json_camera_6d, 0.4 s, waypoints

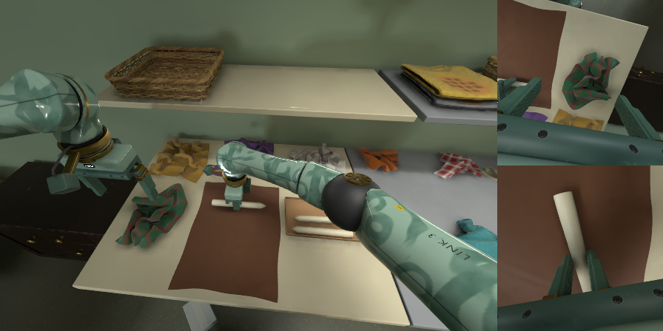R -38 125 652, 0 70 71, 8 -71 70, 22. L -266 57 421, 0 69 72, -99 -8 7, 110. Base. Head 6 46. Camera 1407, 0 -70 -72
{"right": {"position": [-0.038, 0.125, 0.652], "rotation": [-0.996, -0.059, 0.061, 0.084, -0.711, 0.698], "gripper": 0.022}, "left": {"position": [-0.266, 0.057, 0.421], "rotation": [-0.105, 0.720, -0.686, -0.994, -0.077, 0.072], "gripper": 0.110}, "base": [0.000, 0.000, 0.000], "head": [0.098, 0.800]}

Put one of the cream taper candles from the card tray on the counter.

{"right": {"position": [-0.039, 0.133, 0.659], "rotation": [-0.996, -0.060, 0.061, 0.086, -0.713, 0.696], "gripper": 0.019}, "left": {"position": [-0.266, 0.057, 0.421], "rotation": [-0.105, 0.720, -0.686, -0.994, -0.077, 0.072], "gripper": 0.110}, "base": [0.000, 0.000, 0.000], "head": [0.098, 0.801]}
